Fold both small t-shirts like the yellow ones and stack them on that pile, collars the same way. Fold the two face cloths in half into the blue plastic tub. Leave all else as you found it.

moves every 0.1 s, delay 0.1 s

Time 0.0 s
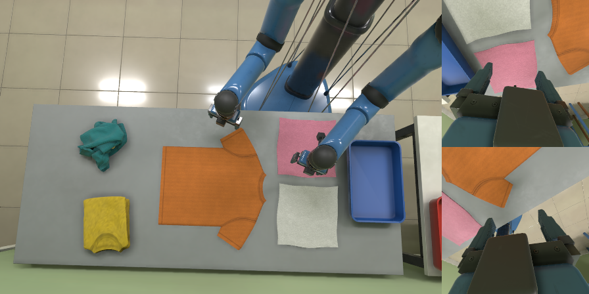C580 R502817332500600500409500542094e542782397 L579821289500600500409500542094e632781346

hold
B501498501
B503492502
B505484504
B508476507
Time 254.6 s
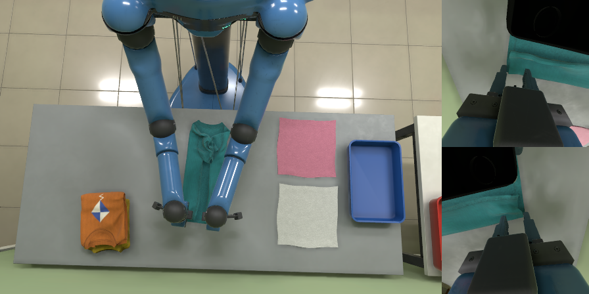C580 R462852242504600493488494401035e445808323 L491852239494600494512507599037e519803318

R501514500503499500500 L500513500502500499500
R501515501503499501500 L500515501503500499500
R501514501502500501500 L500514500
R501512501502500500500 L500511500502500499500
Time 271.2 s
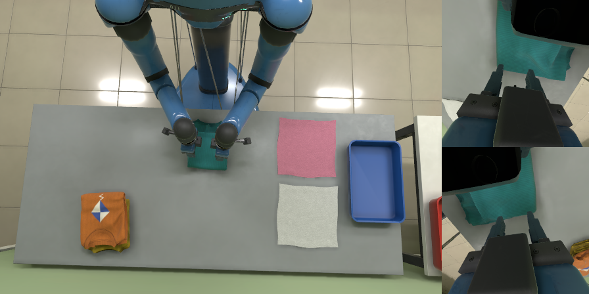C580 R470843307506599487488488402050e435820379 L498843303491599489512512599050e537819374

R498505482503500500500 L498504482503500499500
R498505484503500500500 L498505484503500499500
R498505486503500501500 L498506486503500499500
R499505488503500500500 L499505488503500499500
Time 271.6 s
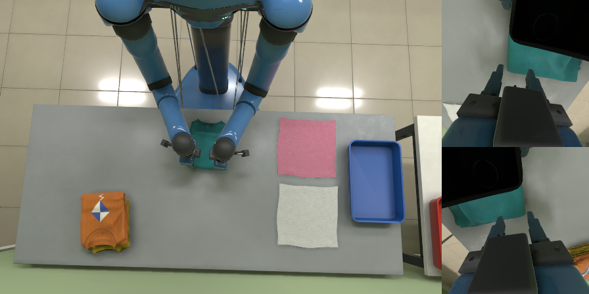C580 R469845298505600492488493401050e438819371 L497845295494600495512506599050e533818364

R499504493502500500500 L499503494
L500501499
hold
hold
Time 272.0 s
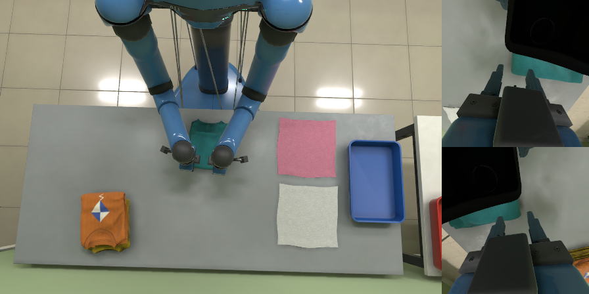C580 R469847295505600496488496401050e439818367 L497847292494600498512503599050e531817361

hold
hold
hold
R501499500
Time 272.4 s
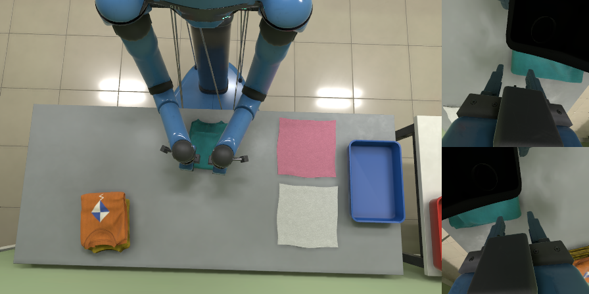C580 R469847295505600496488496401050e439818367 L497847292494600497512503599050e531817361

hold
hold
hold
R500503501 L500503500
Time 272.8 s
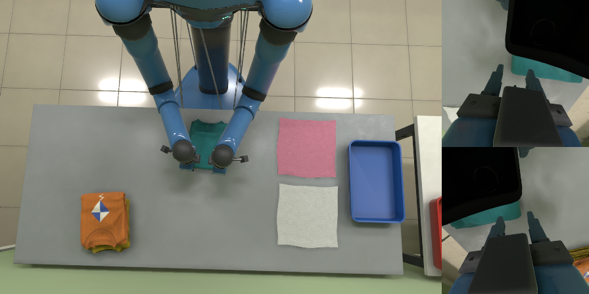C580 R469847295505600496488496401050e439818367 L497847292494600497512503599050e531817361

R500506501501499500500 L500507500
R500510501 L501511501501499500500
R500513500501500500500 L501514501501499499500
R500515500502500501500 L501515500
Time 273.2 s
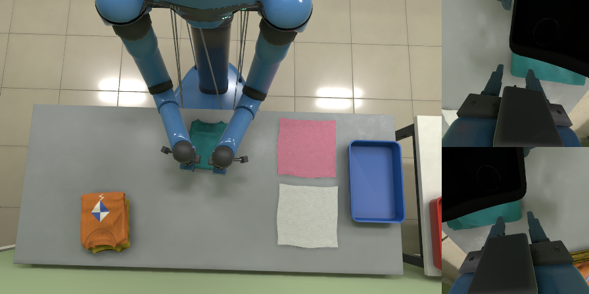C580 R469850295505600497489497401050e439818367 L497851292495600498511503599050e532817362

R500515500 L501515501501500499500
R500515500501499500500 L501515501
R500514501501499500500 L500514500501499500500
R500511501 L500511500
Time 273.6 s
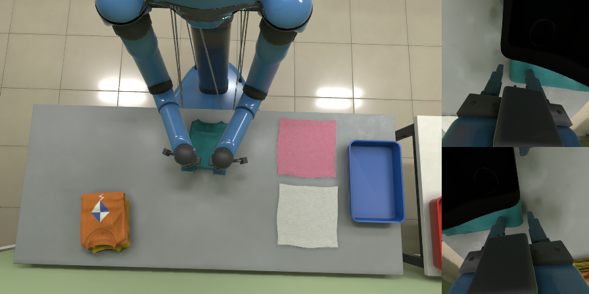C580 R469858295504600499490500401050e439818368 L497858292496600500511501599050e532818363

R500508500501500500500 L501508500
R500504500 L501504500500500499500
R500501500
hold
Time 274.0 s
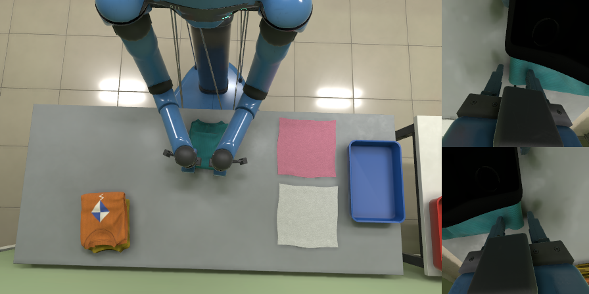C580 R469860295504600500490501401050e439818368 L497860292497600500510501599050e533818363

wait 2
R500501500 L500501500
L500502500
R500501500
R500501500 L500501501
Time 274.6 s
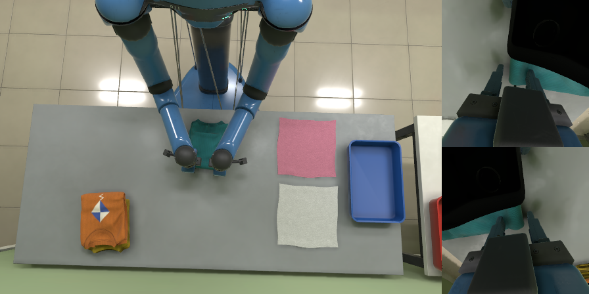C580 R469860295504600500489501401050e439818368 L497861292497600500510501599050e532818363

R500502500
L500502500
hold
hold
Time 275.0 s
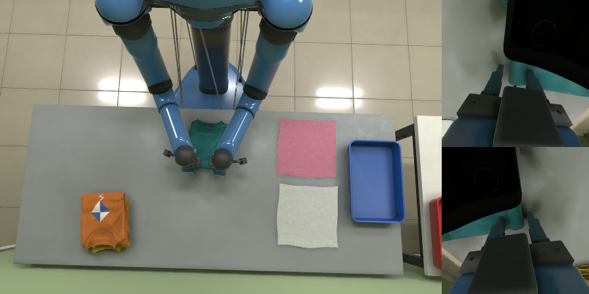C580 R469861295504600500489501401050e439818368 L497861292497600500510500599050e533818363

R500501500 L500501500
hold
R500501500 L500502500
R500501500500500500493 L500502500500500500493
hold
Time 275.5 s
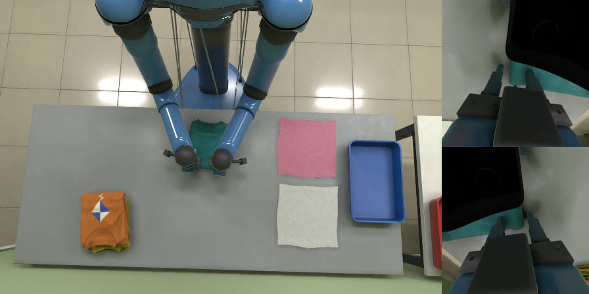C580 R469861295504600501489501401050e439818368 L497862292497600500510500599050e532818363

hold
hold
hold
R500501499
R500502499499500500493 L500501499500500501493
